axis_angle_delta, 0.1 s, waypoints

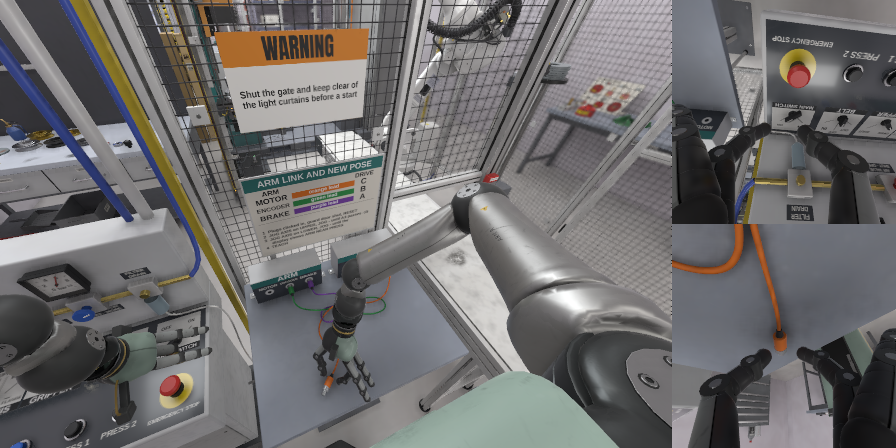R 330 -101 902, -33 34 -88, -73 -69 0, 28, tips 0 -24 145, 23 103 129, 0 23 146, -23 103 129. L 451 252 1081, 34 0 -94, 0 100 0, 30, tips 0 25 145, 23 -101 131, 0 -23 147, -23 -99 132. Base. Head -22 42. Camera 133 -31 1640, 69 -28 -67, -38 -93 0

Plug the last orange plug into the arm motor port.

right position: 0.2 0.3 -0.7; rotation: -0.01 0.00 -1.00 0.9; thumb: 0.0 -0.1 0.0; index: 0.0 0.0 0.0; middle: 0.0 0.0 0.0; ring: 0.0 0.0 0.0
left position: 0.0 0.0 0.0; rotation: -0.05 -0.02 1.00 0.4; thumb: 0.0 0.0 0.0; index: 0.0 -0.2 -0.2; middle: 0.0 0.0 -0.1; ring: 0.0 -0.4 -0.4
base: 0.0 0.0 0.0
head: 0.1 0.0
